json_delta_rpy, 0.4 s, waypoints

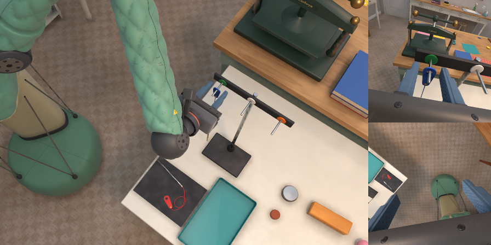R 737 120 717, 0 0 -100, 0 -100 0, 110. L 452 773 499, -53 78 -34, 83 56 0, 36. Camera 786 568 1289, -33 11 -94, 34 94 -1

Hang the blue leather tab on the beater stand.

{"right": {"position": {"x": 0.0, "y": 0.1, "z": 0.0}, "rotation": {"roll": 0.1, "pitch": -0.1, "yaw": 0.0}}, "left": {"position": {"x": 0.1, "y": 0.8, "z": 0.0}, "grip": 0.17}}
